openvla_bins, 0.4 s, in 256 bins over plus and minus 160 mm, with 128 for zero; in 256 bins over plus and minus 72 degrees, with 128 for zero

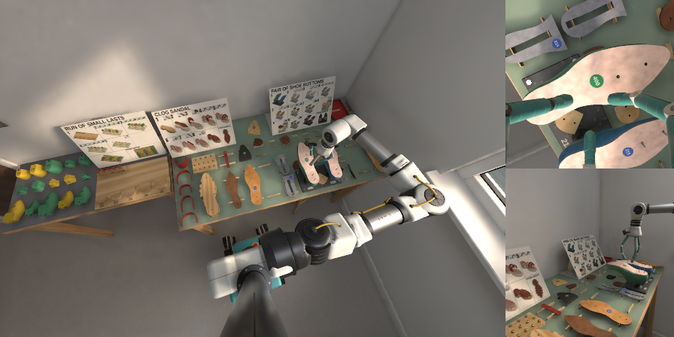R 332 -47 1014, 3 32 95, 63 -74 23, 51, tips 0 -31 200, 28 16 200, -29 17 200. Base. Camera 1879, -1 -41 -91

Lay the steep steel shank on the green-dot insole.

191 132 131 126 153 179 52 128 130 127 124 126 127 131 125 127 128 128 128
